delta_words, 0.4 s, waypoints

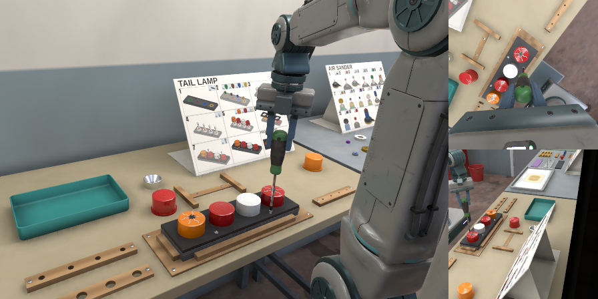R 136 274 690, 0 100 1, 96 1 -27, 31. Base. Camera 1351, 2 40 92, 100 -6 0

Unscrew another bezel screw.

R right 2 down 4 away 1 ccw 55 tipright 1 close 31 B500500500
